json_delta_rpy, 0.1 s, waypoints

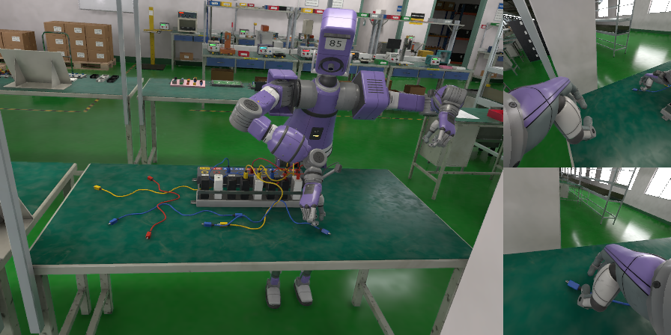R 564 -115 31, 23 29 -93, 79 -62 0, 11, tips 18 29 106, 17 66 107, 7 43 74, -10 40 66. L 406 301 264, -5 -45 -89, -99 13 -1, 9, tips 17 -30 106, 18 -64 108, 7 -44 74, -10 -40 66. Base. Camera 1591 -509 692, -90 13 -40, 11 99 7

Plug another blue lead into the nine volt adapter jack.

{"right": {"position": {"x": -0.3, "y": -0.2, "z": 0.3}, "thumb": {"thumb_x": 0.1, "thumb_y": -0.2, "thumb_z": 0.0}, "index": {"index_x": 0.0, "index_y": 0.0, "index_z": -0.1}, "middle": {"middle_x": 0.0, "middle_y": 0.1, "middle_z": -0.7}, "ring": {"ring_x": 0.0, "ring_y": -0.2, "ring_z": -0.5}}, "left": {"position": {"x": -0.2, "y": -0.1, "z": 0.6}, "rotation": {"roll": 0.5, "pitch": -0.4, "yaw": 0.2}, "thumb": {"thumb_x": 0.0, "thumb_y": 0.3, "thumb_z": 0.2}, "index": {"index_x": -0.4, "index_y": -0.7, "index_z": 0.8}, "middle": {"middle_x": 0.0, "middle_y": -0.1, "middle_z": 0.2}, "ring": {"ring_x": 0.0, "ring_y": -0.1, "ring_z": -0.6}}, "base": {"forward": 0.3, "left": 0.3, "turn_left": 0.0}}
